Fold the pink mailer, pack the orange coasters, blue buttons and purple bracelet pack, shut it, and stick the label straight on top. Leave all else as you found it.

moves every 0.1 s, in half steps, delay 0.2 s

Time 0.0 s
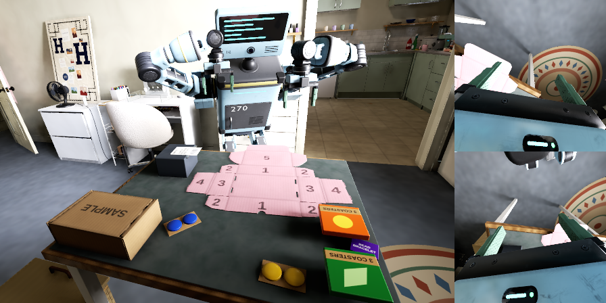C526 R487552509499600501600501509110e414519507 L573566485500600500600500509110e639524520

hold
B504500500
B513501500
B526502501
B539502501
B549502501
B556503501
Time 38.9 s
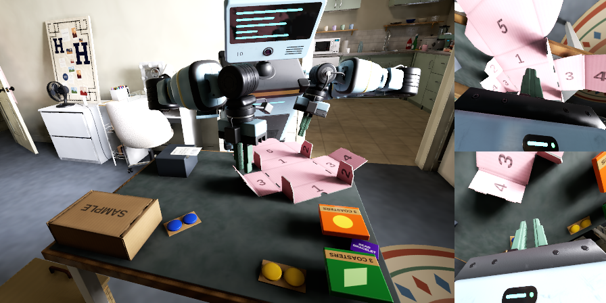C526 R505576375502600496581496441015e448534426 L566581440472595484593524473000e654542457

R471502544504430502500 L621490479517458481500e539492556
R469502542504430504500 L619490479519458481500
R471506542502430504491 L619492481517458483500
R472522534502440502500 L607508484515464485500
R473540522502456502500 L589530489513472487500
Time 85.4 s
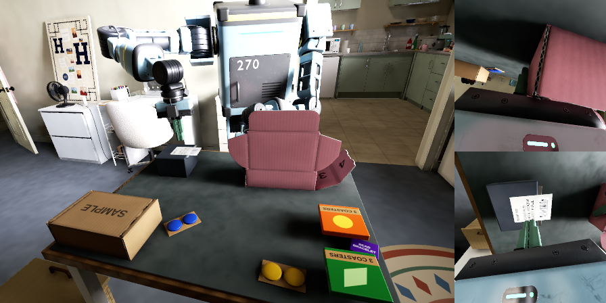C526 R456573428504600497600496496000e397494476 L511597406481568429598506480012e582570491

L502530498
L502534500498500502500
L502534500
hold
hold
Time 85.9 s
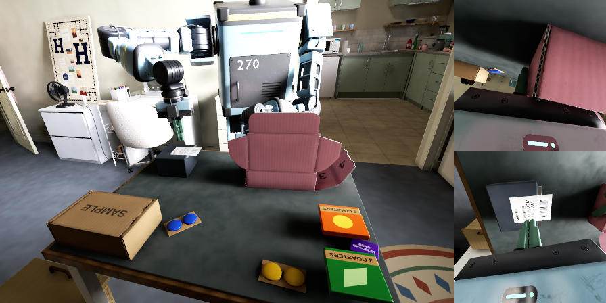C526 R456574429504600497600496496000e398494476 L511598405481568429598506480012e581569490

hold
hold
L502532500496500502520
hold
hold
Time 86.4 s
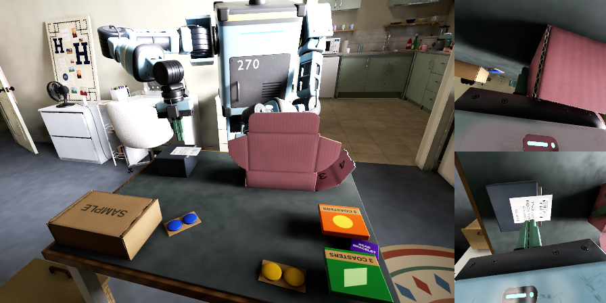C526 R456574429504600497600496496000e398494476 L511598405481568429598506480012e581569490

hold
L508530498
hold
hold
hold
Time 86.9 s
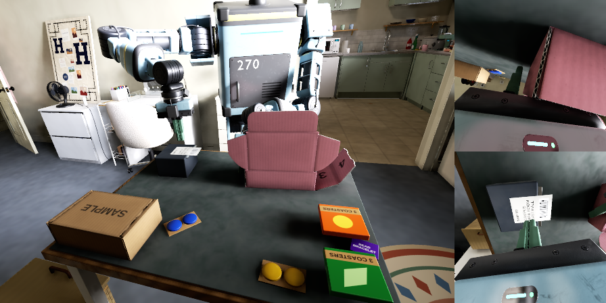C526 R456574429504600497600496496000e397494476 L511598406480569430598507480032e581569490

hold
L508520498e512506507
L508512498e514506505
L504502498e510506505
L504496500e508504506
L502496500
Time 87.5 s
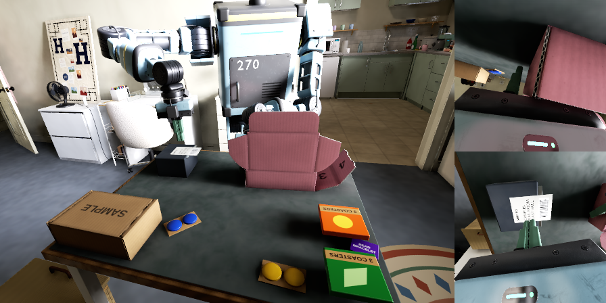C526 R456574428504600497600496496000e397495476 L511598405481569430598507480032e582569490

L502498500
hold
hold
hold
hold
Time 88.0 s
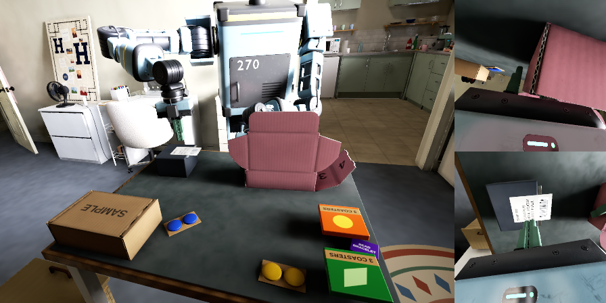C526 R456574428504600497600496496000e397494476 L511597405481567428598506480032e583570490

L500504500
L500506500
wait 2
L502468506
L505432510
L519422509500500500500
R508502498 L540438506502500496500
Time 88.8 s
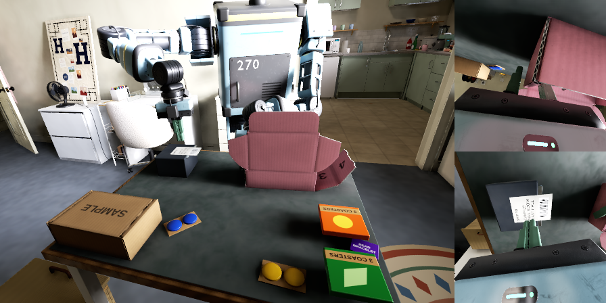C526 R456574428504600497600496496000e397494476 L512592406481567428598506480032e583570490

R547502487498504504500 L570456496506500494500e545496483
R590502473493506510500 L595472488508500492497e563494484
R612500469491508512500 L611484485508498492500e571496490
R614500467489508511500 L613484483508498494500
R610502470491508512500 L611488481506500496500
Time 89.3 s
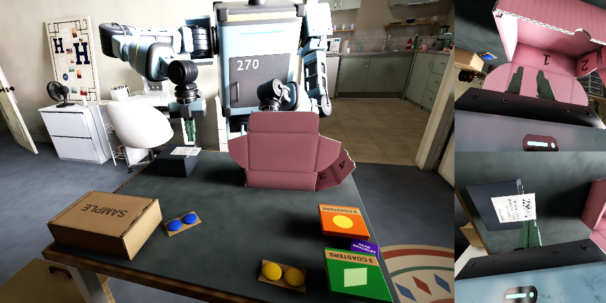C526 R469574425499600494600500493000e404493466 L529578406484571431598503480029e592569487

R608500470491508510500e611494422 L608490476504500500500
R608500470491508510500e616494433 L606496468502498508500
R608500470491508510500 L606500462497498514500
R596508476491508510500 L607502460497500516500
R577516479492506508500 L605498460495500518500
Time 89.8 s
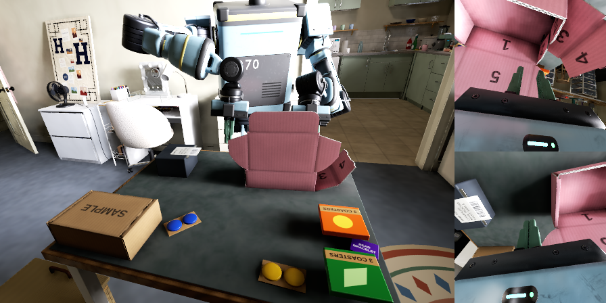C526 R499574416488598486598510485000e433491443 L559575399483573434598505481029e612567487

R545532487 L603502460495498520500
R516542495 L600510464497498520496
R502530498 L592524471501498520500
R500510500500500500500 L575540480503500522500
L545552491501500518500
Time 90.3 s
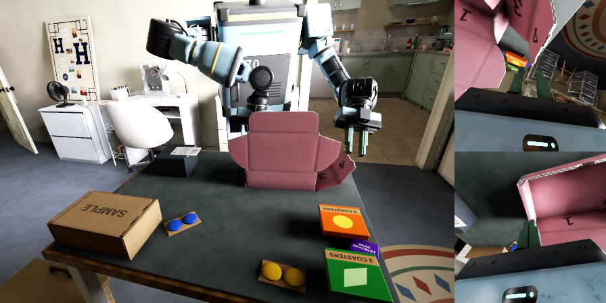C526 R513581412482597482597514481000e453496436 L587576389471567431596522481025e630564493

L516556499501500510500
L498536502502500504500
R498500500 L496512502
hold
hold
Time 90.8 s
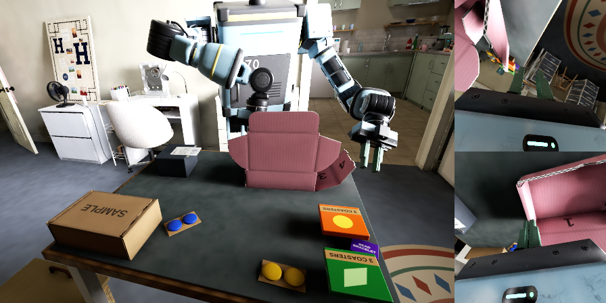C526 R513581412482597482597514481000e454497436 L595587387464564432593533482025e634564498

hold
hold
hold
L498498500
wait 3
R498518500500500498500
R494534502502498496500 L500502500500500500504
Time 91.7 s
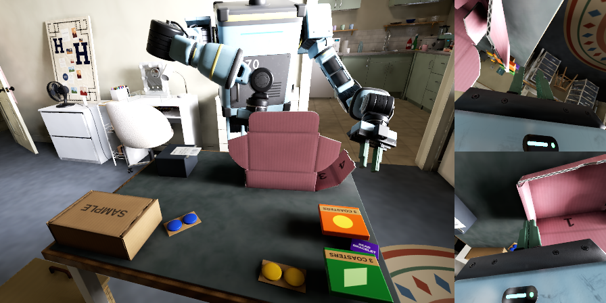C526 R513581412482597482597514481000e454497436 L595587387464564432593533482025e634564498

R494532502 L490504499
R498520500 L480504501500500502508
R500514500 L472504502500500504500
R500512500 L468504504500500506508
R500514500 L460504506501500510500
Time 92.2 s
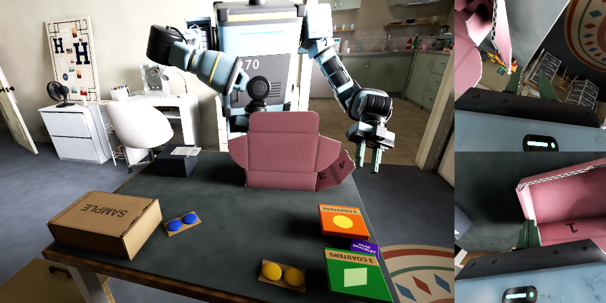C526 R512587412484597483598513482000e453500436 L593587387464564432592533482034e632565497

L451500509503500514511
L447492509505500520500
R498512502500500500500 L447484509506500528500
L445484509506500530500
L441488509504500526500
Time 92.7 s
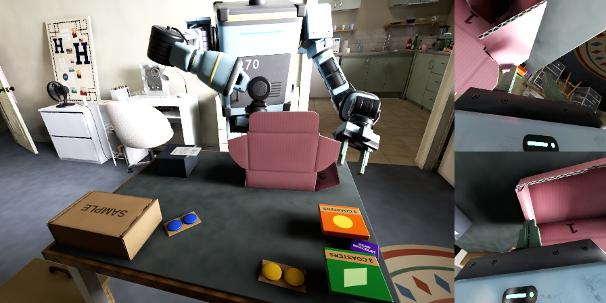C526 R512587412484597483597513482001e453500436 L582587389456561434588544483053e627568498

L441492511503500518500
L443494511
L449498509500500496500
L453502507497500486500
L459514508496502474500
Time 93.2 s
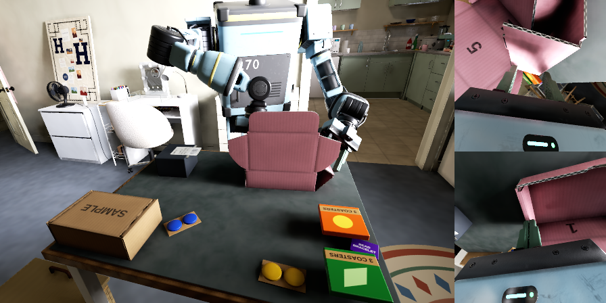C526 R512587412484597483597513482000e453500436 L566584392445553436577562485053e619571499

L472514502494502464497
L482514501493500457500
L488516501491500453500
L494516500491500451496
L498516498491500449487
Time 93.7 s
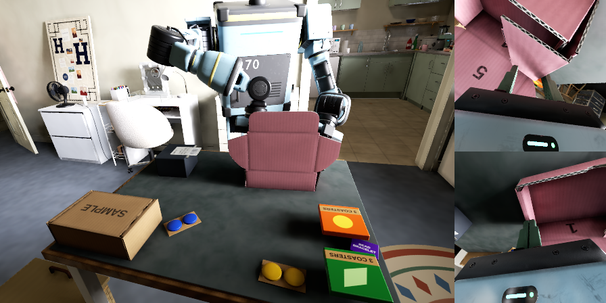C526 R512587412484597483597513482000e453500436 L558586394460562433591538482050e613572497

L502520498491500451500
L504524498493500455490
L510524497494500468500
L508524498497502484490
L510524499502500500500
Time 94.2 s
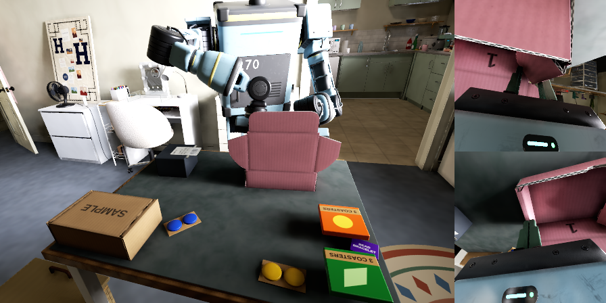C526 R512587412484597482597513482000e453500436 L558591394491567426598493481028e608572494

L508528498505500510490
L508528498507500512490
L506526500505500512491
L504522500504498506492
L502520500504498500494e504498498
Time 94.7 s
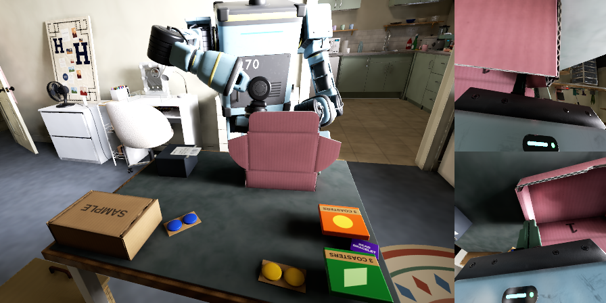C526 R512587412484597482598512482000e453500436 L559593393490566426598493480015e609572495

L502518500504498498495e502496496
L502518500504498496495e498500500
hold
hold
hold
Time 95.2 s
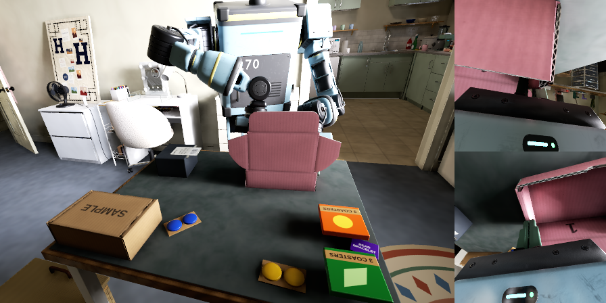C526 R512587412484597482597513482000e453500436 L560594393487566426598497480009e611571495

hold
hold
hold
hold
R498480502 L500522500504498496508
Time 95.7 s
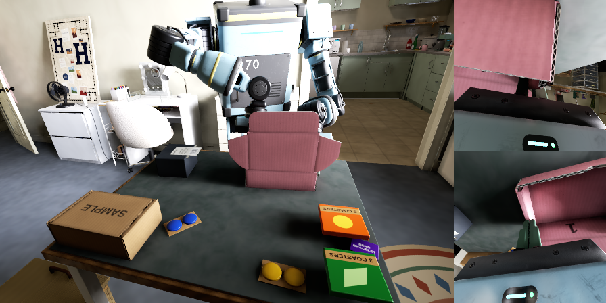C526 R512587412484597482598512482000e453500436 L560594393487566426598497480009e611572495

R498446502 L500526500
R498422496 L500530500
R498426498e490452505 L500526500502500498508
R500456500 L500524502
hold
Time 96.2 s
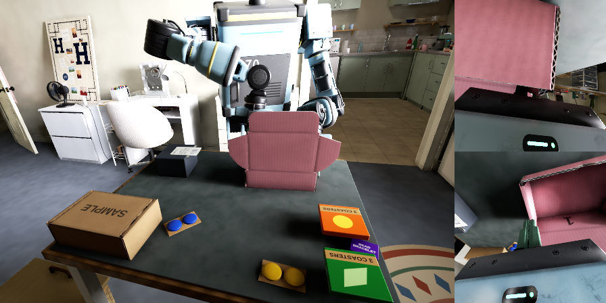C526 R512577412484597482598513482000e451495437 L560595393488567426598496480010e610572495

hold
hold
hold
hold
R500502496
